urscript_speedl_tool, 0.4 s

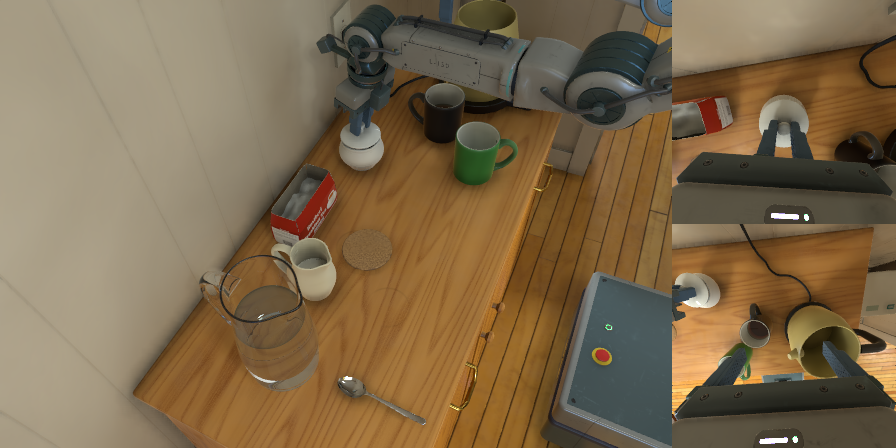R 177 556 941, 0 100 0, 46 0 89, 110. L -12 694 794, -13 98 12, 66 0 75, 18. Camera 1612, -7 78 62, 100 8 0

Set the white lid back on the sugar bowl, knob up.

speedl(in_tool([0.000, 0.000, 0.000, 0.00, 0.00, 0.00]), a=5) # right
rq_move(0) # right
speedl(in_tool([-0.002, 0.002, 0.013, 0.00, 0.00, 0.00]), a=5) # left
rq_move(255) # left
